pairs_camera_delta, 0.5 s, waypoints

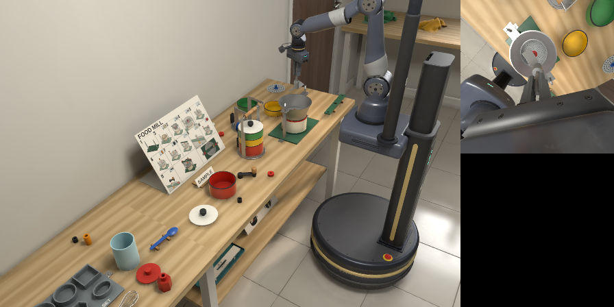R 328 -396 2000, 5 80 59, -54 -48 69, 9. Base. Camera 1182, -5 -81 -59

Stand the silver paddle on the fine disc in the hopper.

position x=+0 y=+78 z=+38 rotation rx=-0.9 ry=-5.7 rz=-4.3 grip=-8 | base forward=+0 left=+0 turn_left=+0.0
